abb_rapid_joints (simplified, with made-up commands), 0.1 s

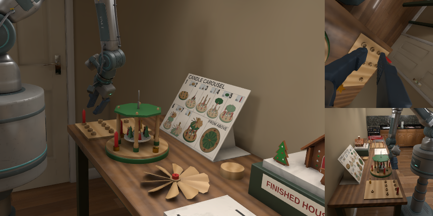R joints 8 41 130 67 37 -83, 415 85 138, -3 56 -83, -18 81 56, 29. Torso joints 375. Base. Camera -234 -1080 481, 64 72 -25, 75 -66 5
MoveAbsJ [7.9,41.2,130.1,67.3,36.7,-83.2], v10, fine, tool0;
g_MoveTo 28.7;
Set_torso [374.9];
Set_base [0.0,0.0,0.0];

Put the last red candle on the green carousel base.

MoveAbsJ [5.5,41.8,128.5,66.1,36.8,-89.2], v100, fine, tool0;
Set_base [0.1,0.0,0.0];
